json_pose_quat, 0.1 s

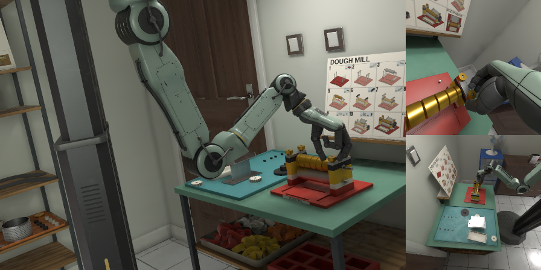R 589 77 908, 0 0 -100, 82 -58 0, 31, tips 19 30 149, 31 81 150, 8 81 149, -13 49 78. Base. Camera -1 -1158 1300, 16 97 -20, 97 -19 -16
{"arm": {"position": [0.589, 0.077, 0.908], "rotation": [0.002, -0.888, -0.460, 0.002], "gripper": 0.031, "thumb": [0.019, 0.030, 0.149], "index": [0.031, 0.081, 0.150], "middle": [0.008, 0.081, 0.149], "ring": [-0.013, 0.049, 0.078]}, "base": [0.000, 0.000, 0.000]}

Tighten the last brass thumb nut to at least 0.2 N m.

{"arm": {"position": [0.588, 0.075, 0.907], "rotation": [0.003, -0.803, -0.596, 0.001], "gripper": 0.030, "thumb": [0.019, 0.031, 0.149], "index": [0.031, 0.082, 0.150], "middle": [0.007, 0.081, 0.149], "ring": [-0.014, 0.049, 0.079]}}
